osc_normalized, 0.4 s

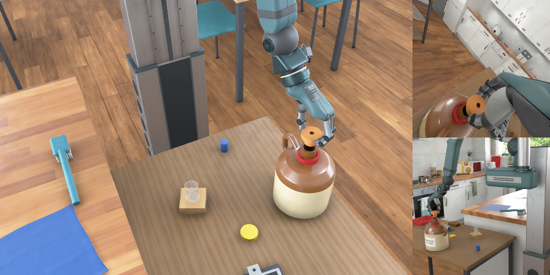R 592 138 1028, 0 0 -100, 97 22 0, 39, tips 15 17 124, 24 71 125, 6 72 125. Camera 1121 -338 1681, -67 26 -69, 41 91 -5

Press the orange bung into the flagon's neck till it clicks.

[0.004, 0.002, -0.132, 0.000, 0.000, 0.000, 0.49, 0.000, 0.000, 0.000, 0.000, 0.000, 0.000, 0.000, 0.000, 0.000]
